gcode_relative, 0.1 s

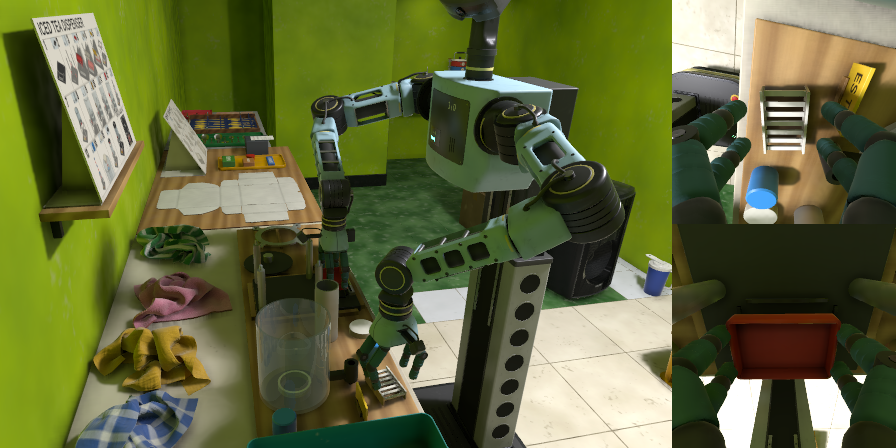R 382 -10 854, 0 0 -100, -1 -100 0, 84, tips 19 -51 131, 19 50 131, -19 50 132, -19 -50 132. L 354 364 846, 0 0 -100, 99 17 0, 60, tips 18 38 131, 19 -38 131, -19 -38 131, -19 38 131. Base. Camera 640 1082 1484, -21 -89 -40, -97 23 2

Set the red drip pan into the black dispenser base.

T1 G91 G1 X0.0 Y0.0 Z0.0 A0.0 B0.0 C0.0 S69.3
T2 G91 G1 X0.0 Y0.0 Z0.0 A0.0 B0.0 C0.0 S60.8
